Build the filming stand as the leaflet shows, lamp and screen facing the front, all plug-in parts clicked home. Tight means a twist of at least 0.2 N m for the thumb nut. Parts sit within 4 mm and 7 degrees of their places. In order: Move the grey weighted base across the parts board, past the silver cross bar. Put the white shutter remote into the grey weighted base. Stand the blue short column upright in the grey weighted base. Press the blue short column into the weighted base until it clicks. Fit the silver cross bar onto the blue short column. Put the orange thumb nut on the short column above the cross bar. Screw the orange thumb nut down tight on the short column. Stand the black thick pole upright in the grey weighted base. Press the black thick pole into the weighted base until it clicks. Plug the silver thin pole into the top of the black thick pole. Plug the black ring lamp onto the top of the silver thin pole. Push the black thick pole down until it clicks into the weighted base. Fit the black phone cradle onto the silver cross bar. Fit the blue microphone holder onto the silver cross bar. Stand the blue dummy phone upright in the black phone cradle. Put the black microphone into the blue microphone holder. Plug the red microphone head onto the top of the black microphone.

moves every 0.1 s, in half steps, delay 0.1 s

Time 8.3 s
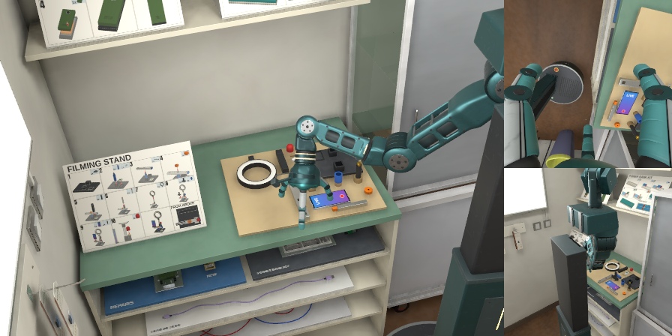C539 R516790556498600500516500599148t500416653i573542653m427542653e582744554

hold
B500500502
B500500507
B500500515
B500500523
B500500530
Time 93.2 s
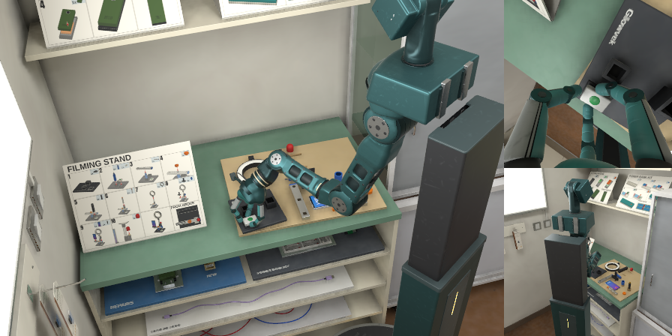C539 R469832587475596491592526528029t500480651i520511652m477513653e547780551

R500498500506500496500
R498498499512500495500
R498498499515502492500m507496497
R499500497512502493500
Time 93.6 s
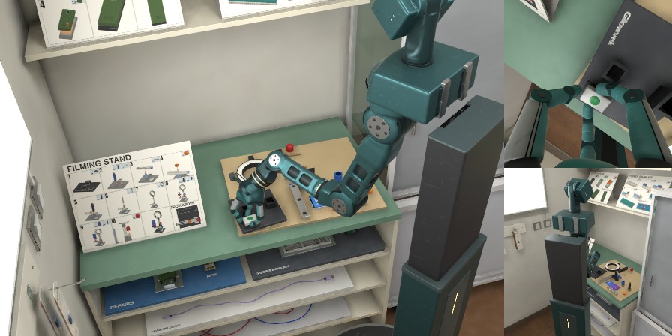C539 R469832587478597497593522529029t500480651i520511652m477513652e547780550

R499500497510500494500
R500504500506500496500
R500506500
hold
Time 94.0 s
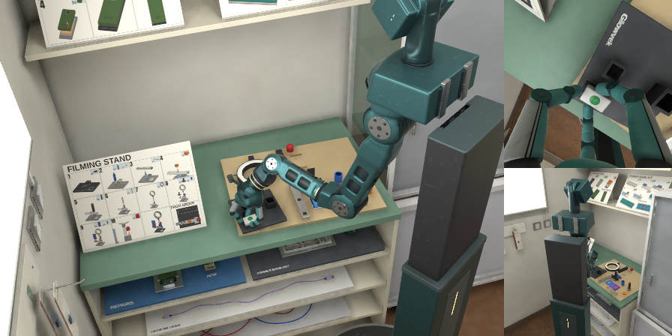C539 R469832587482598503594517530029t500480651i520512652m478513652e547780548

R500502500
R498502499
hold
R497500496
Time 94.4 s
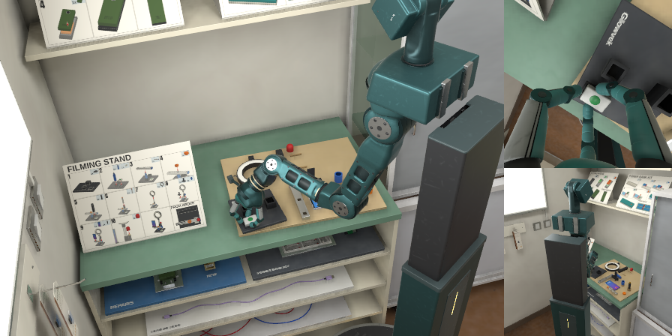C539 R469833587482598503594517530029t500480651i521512652m478513652e547780548

R496500494
hold
hold
R501502498499500502500
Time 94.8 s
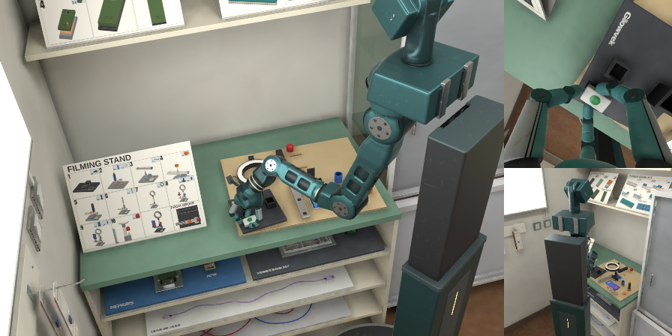C539 R469833586482598503594517530029t500480651i521512652m478513652e547780548

R500502500496500503500
R501502503492500503500
R500504504488500505500
R502504505487500505500
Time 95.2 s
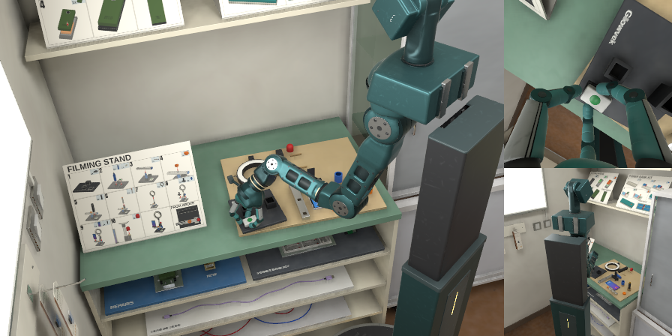C539 R469833586480598499594519529029t500480651i521512652m479512652e547780548

R502504505487500505500
R502504505489500504500
R500506504492500503500
hold
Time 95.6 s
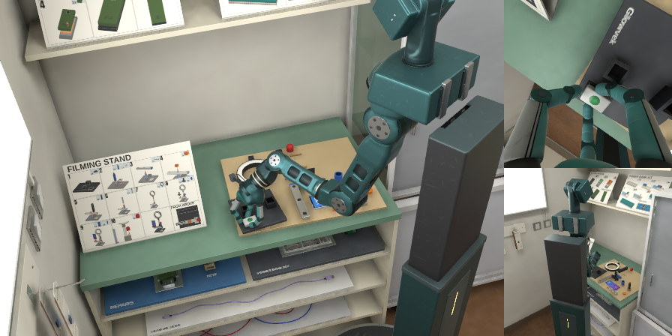C539 R469833586477597492593525527029t500480651i519511652m478513652e547780551

R501508503497500501500
hold
hold
hold
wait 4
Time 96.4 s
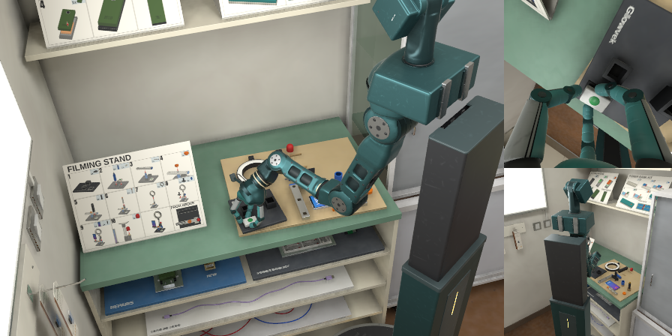C539 R469833586476597491593526527029t500480651i519511651m477513652e547780551

hold
hold
hold
hold
hold
hold
R500506504
hold
R499504506500502500500
R501504507
R501504507
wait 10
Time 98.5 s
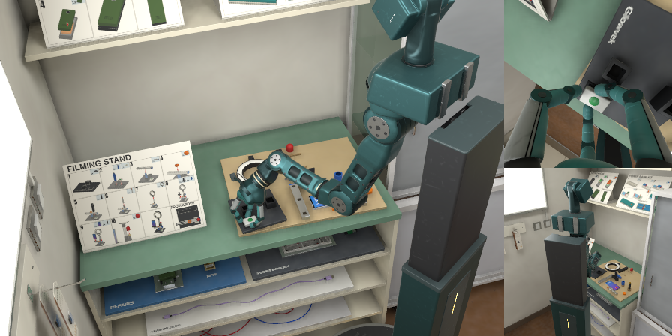C539 R469833587476597491593526526029t500480651i518510651m476514652e547780551

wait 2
R501504507500502500500
hold
R500504509
R500504509500502500500
R500504509
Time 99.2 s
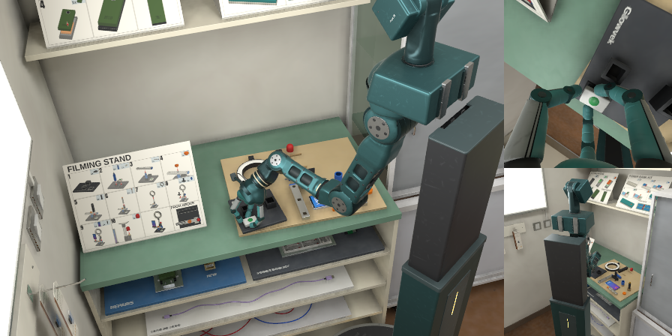C539 R469833587476597491593526525028t500480651i517510651m476514652e547780551

R500504509500502500500
hold
hold
hold
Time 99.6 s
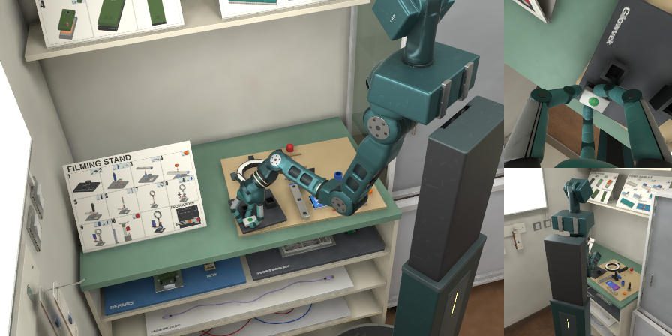C539 R469833587476597491594526524028t500480651i517510651m475514652e547780551

hold
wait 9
R500504509500502500500
R500504509500504500500
R502504510500506500500
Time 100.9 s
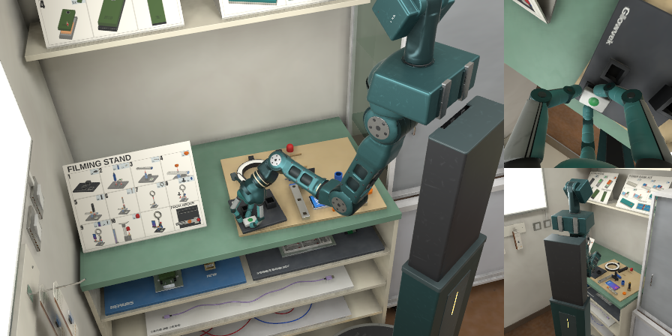C539 R469833587476597491594526524028t500480651i516510651m475514653e547780551

hold
R500504509
hold
hold
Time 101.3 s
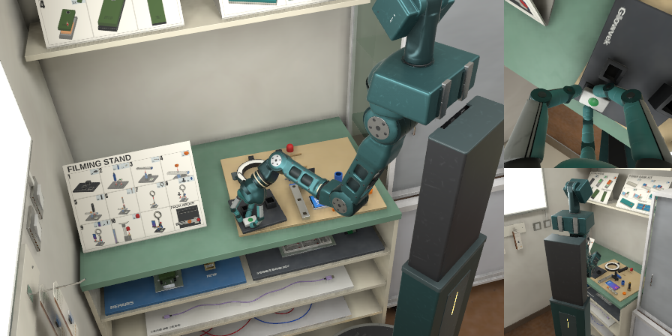C539 R469833588475597492594526521028t500480651i516509651m475515653e548780551

hold
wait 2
R501502507
R500502504498498499500
R499500502498494499500
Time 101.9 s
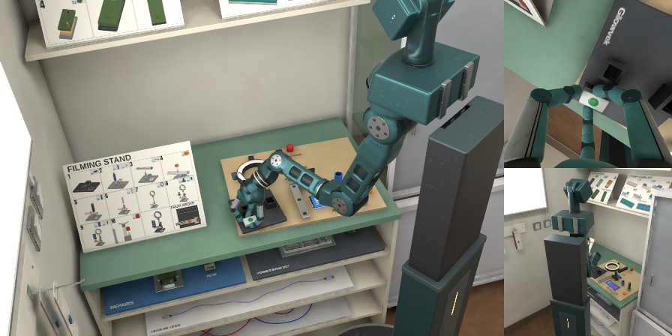C539 R469833588475597492594526521028t500480651i516509651m474515653e548780551

R499498502496490498500
R497496501496492498500
R497496501498494499500
hold
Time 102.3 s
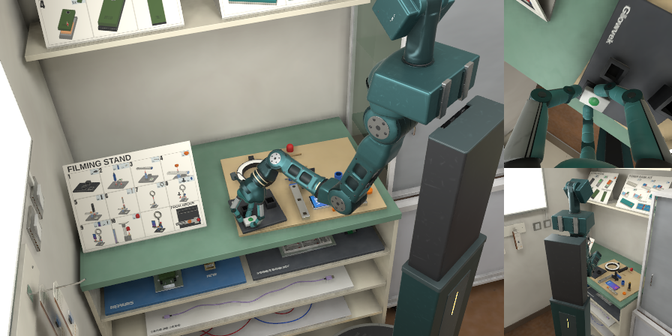C539 R469832587477597489594525525029t500480651i517510651m475514653e546779552

hold
hold
hold
hold
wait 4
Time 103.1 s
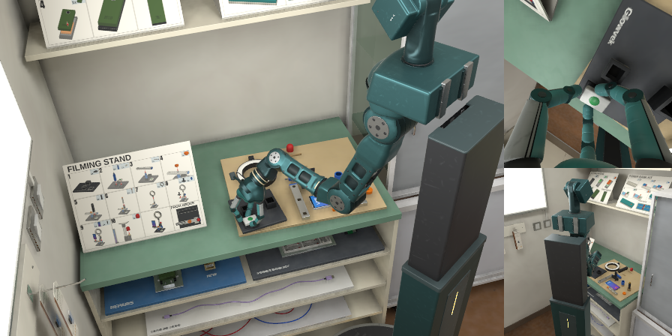C539 R469832587477597489593525526029t500480651i519511651m476514652e546779552

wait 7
R499502502503500499500
R500500500505500498500
R498500499513502497500
R498500499516502495500
R499500497516502495500
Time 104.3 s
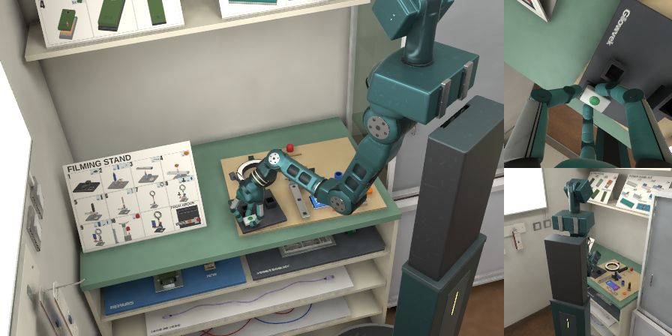C539 R469832587478597493594523527029t500480651i520511652m477513652e547780551

R499502497513502497500
R501504498507502499500
R500504500
R500504500
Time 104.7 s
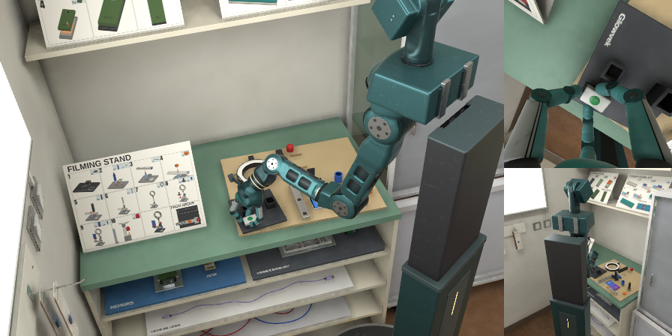C539 R469832587480598503595518527029t500480651i520511652m477513652e548781548

R500504500
R498502499
R499502497
R498502495
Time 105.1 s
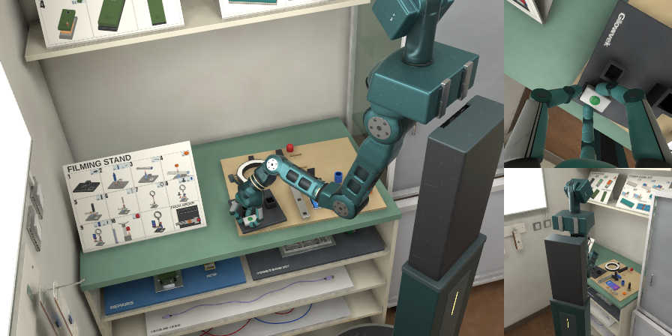C539 R469833587481598503595518527029t500480651i520512652m478513652e548781548

R498502495
R498500495
R497502496
R497502496497500501500
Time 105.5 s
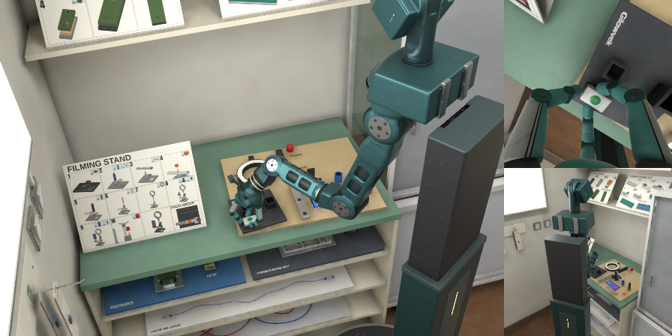C539 R469833587481598503595518527029t500480651i521512652m479512652e548781548

R498502499495500502500
R499504502492500503500
R500504504489500504500
R502506505487500505500
